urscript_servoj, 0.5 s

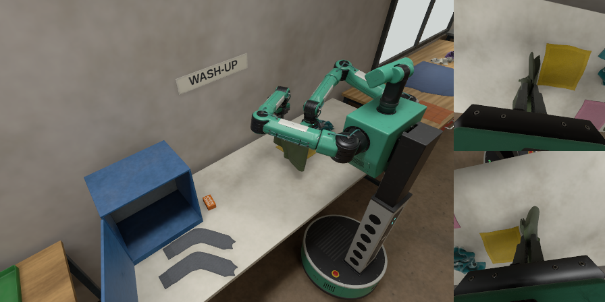R joints 103 2 -98 111 -81 78 -74, 380 111 333, 0 1 -100, -1 100 1, 7. L joints 97 29 -98 94 -84 86 65, 608 106 332, -1 0 -100, 0 -100 0, 8. Torso joints 768. Base. Camera -380 1151 1326, 64 -40 -65, -58 -81 -8
servoj([1.7925, 0.0396, -1.7120, 1.9361, -1.4118, 1.3639, -1.2862]) # right
rq_move(238) # right
servoj([1.6959, 0.5089, -1.7026, 1.6456, -1.4685, 1.4993, 1.1269]) # left
rq_move(236) # left
set_torso([0.768])
set_base([0.000, 0.000, 0.0000])

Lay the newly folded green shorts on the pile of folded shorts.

servoj([1.7931, 0.0389, -1.7111, 1.9361, -1.4102, 1.3646, -1.2857]) # right
rq_move(245) # right
servoj([1.6967, 0.5099, -1.7024, 1.6474, -1.4695, 1.4989, 1.1280]) # left
rq_move(237) # left
set_base([-0.038, -0.150, 0.0017])
